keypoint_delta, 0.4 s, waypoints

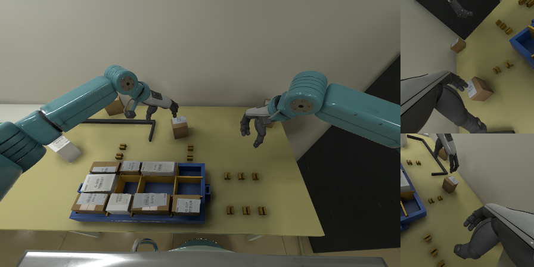R 163 423 314, -2 97 -25, -33 23 92, 46, tips 15 16 124, 21 77 126, 4 77 125. L -153 466 449, -18 97 14, -91 -11 -39, 89, tips 15 5 124, 21 -99 126, 4 -99 125. Base. Head 1 52. Camera 612, 0 79 62, 100 0 0

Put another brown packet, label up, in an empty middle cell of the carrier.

R581485521531492498524499483t500500500i500500500m500500500 L552524517512506536521490516t500500500i500500500m500500500 E499500
